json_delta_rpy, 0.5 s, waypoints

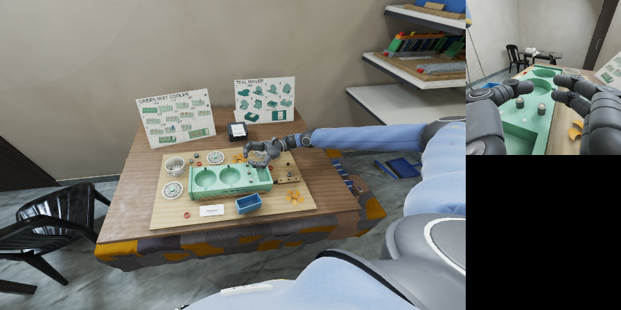R 666 -271 949, -9 99 -7, 100 9 2, 30, tips 0 -27 159, 15 26 161, -15 25 160. Base. Head -18 47. Camera 132 -34 1597, 65 -20 -73, -30 -95 0

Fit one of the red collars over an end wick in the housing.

{"arm": {"position": {"x": -49.4, "y": 119.4, "z": 5.4}, "rotation": {"roll": -28.0, "pitch": -9.8, "yaw": 14.5}, "grip": 0.21, "thumb": {"thumb_x": 0.0, "thumb_y": -1.2, "thumb_z": 0.1}, "index": {"index_x": 0.0, "index_y": 1.3, "index_z": 0.0}, "middle": {"middle_x": 0.0, "middle_y": 1.2, "middle_z": 0.0}}}
